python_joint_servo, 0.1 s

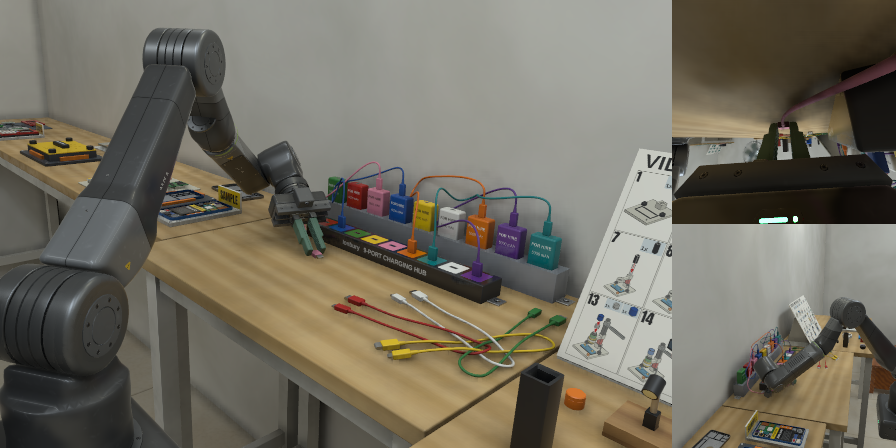R joints -33 55 67 -33 103 -34, 557 119 15, -24 -79 -57, 96 -29 0, 15. Torso joints 304. Base. Camera -130 -672 385, 65 70 -29, 74 -67 4
arm.servo_j([-0.579, 0.968, 1.173, -0.570, 1.800, -0.585])
arm.gripper.move(0.015)
torso.move(0.304)
base.move(0.000, 0.000, 0.000)

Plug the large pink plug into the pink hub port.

arm.servo_j([-0.578, 0.962, 1.174, -0.569, 1.800, -0.589])
arm.gripper.move(0.008)
